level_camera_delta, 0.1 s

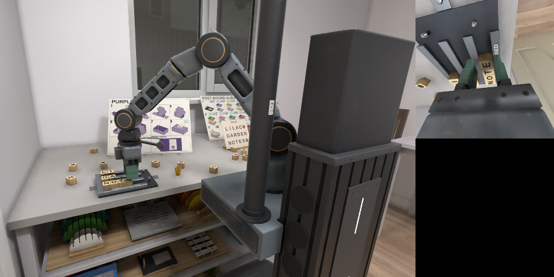R -253 324 727, -1 100 -1, 48 0 -88, 35. Base. Camera 1119, 1 26 97, 100 -3 0

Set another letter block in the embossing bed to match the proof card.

R516488514500497500500 B500500500
